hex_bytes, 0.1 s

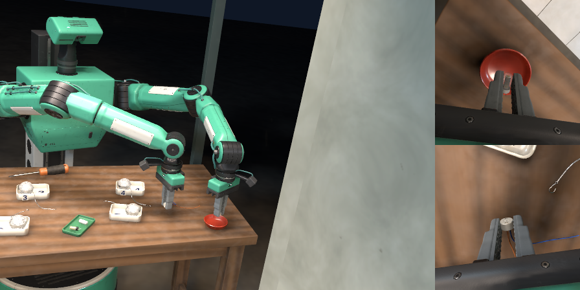R -56 745 1338, 1 100 -1, -54 1 84, 17. L 117 731 1306, 0 100 0, -63 0 -78, 11. Base. Camera 787, 5 36 93, 99 -15 0

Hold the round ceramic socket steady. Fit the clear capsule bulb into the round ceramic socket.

8547EE74A89D7FE75FEB47E58566CC800800800F05800800800
